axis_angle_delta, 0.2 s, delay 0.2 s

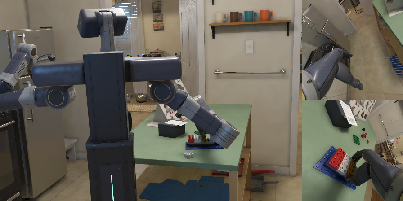R 415 -419 851, -1 -24 -97, 99 -10 1, 59, tips 14 11 124, 23 84 126, 6 84 125, -10 43 56, -22 42 51. L 413 378 1135, 0 0 -100, -100 0 0, 96, tips 15 12 123, 21 -106 124, 4 -106 125, -13 -107 122, -28 -104 102. Base. Camera -1358 -135 1426, 98 -1 -20, -2 -100 -5

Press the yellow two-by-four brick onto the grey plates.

right position: 0.0 -0.1 0.2; rotation: 0.40 0.87 0.29 0.5; gripper: 6.8; thumb: -0.1 -0.4 0.0; index: 0.0 0.5 0.0; middle: 0.0 0.5 0.0; ring: 0.0 0.0 0.0; little: 0.0 0.0 0.0
left position: 0.0 -0.1 0.1
base: 0.0 0.0 0.0
